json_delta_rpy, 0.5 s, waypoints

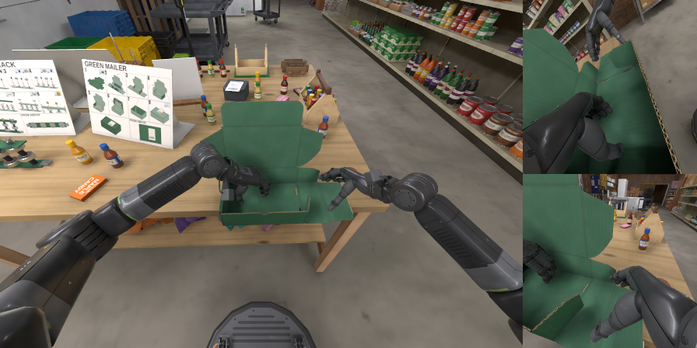R 454 -207 890, 2 57 -82, 100 3 5, 96, tips 17 -10 124, 21 104 125, 4 104 125, -12 105 122, -27 100 105. L 457 26 857, 1 -1 -100, -37 93 -1, 61, tips 15 -9 124, 21 -85 125, 4 -84 125, -12 -85 122, -27 -87 109. Base. Head 0 46. Camera 91 -2 1380, 67 0 -75, 0 -100 0

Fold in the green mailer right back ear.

{"right": {"position": {"x": 41.9, "y": -15.6, "z": -0.2}, "rotation": {"roll": 0.0, "pitch": 0.1, "yaw": 0.0}, "thumb": {"thumb_x": -1.3, "thumb_y": -0.4, "thumb_z": 0.2}, "index": {"index_x": -0.1, "index_y": -0.8, "index_z": -0.2}, "middle": {"middle_x": 0.0, "middle_y": -0.4, "middle_z": -0.1}, "ring": {"ring_x": 0.0, "ring_y": -0.5, "ring_z": -0.1}, "little": {"little_x": -0.9, "little_y": 3.2, "little_z": -2.1}}, "left": {"position": {"x": -0.7, "y": 0.9, "z": -5.8}, "rotation": {"roll": 0.2, "pitch": 0.3, "yaw": 0.0}, "grip": 0.62, "thumb": {"thumb_x": -1.1, "thumb_y": -1.5, "thumb_z": 0.5}, "index": {"index_x": 0.1, "index_y": 0.3, "index_z": -0.1}, "middle": {"middle_x": -1.2, "middle_y": -2.9, "middle_z": 1.0}, "ring": {"ring_x": 0.0, "ring_y": -0.1, "ring_z": 0.0}}, "base": {"forward": 0.1, "left": 0.1, "turn_left": 0.0}}
